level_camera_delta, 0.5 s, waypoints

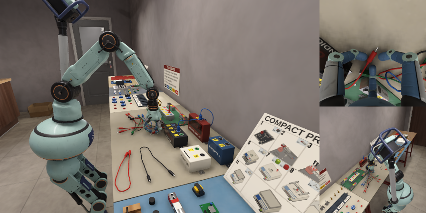R -42 489 929, 0 100 0, -64 1 77, 29, tips 0 -23 133, 19 11 133, -20 11 133. Base. Camera 499, 0 33 94, 100 1 0

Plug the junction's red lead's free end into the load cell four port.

R500508500500500500498t500503500i498499500m502499500 B501501500
